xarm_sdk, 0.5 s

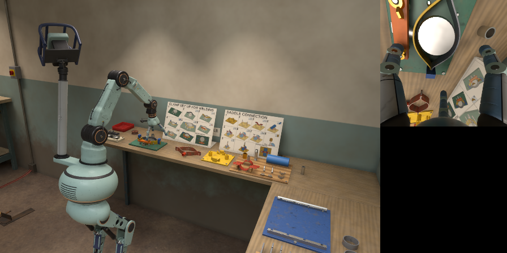R 490 -103 932, 18 -4 -98, 95 -24 19, 142, tips 0 -88 144, 71 41 147, -71 41 147. Base. Camera -1232 -1170 1685, 86 39 -32, 42 -91 3
arm.set_servo_cartesian([489.8, -103.2, 931.6, 169.1, -0.2, 75.8])
arm.set_gripper_position(850)
arm.move_thumb(0.0, -88.2, 143.9)
arm.move_index(71.0, 41.2, 146.6)
arm.move_middle(-71.5, 41.0, 146.9)
base.move(0.0, 0.0, 0.0)

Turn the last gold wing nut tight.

arm.set_servo_cartesian([490.1, -134.5, 931.2, 168.9, -0.4, 75.6])
arm.set_gripper_position(847)
arm.move_thumb(0.0, -79.6, 147.5)
arm.move_index(70.6, 40.7, 146.5)
arm.move_middle(-71.4, 40.9, 146.9)
base.move(0.1, -0.1, 0.0)
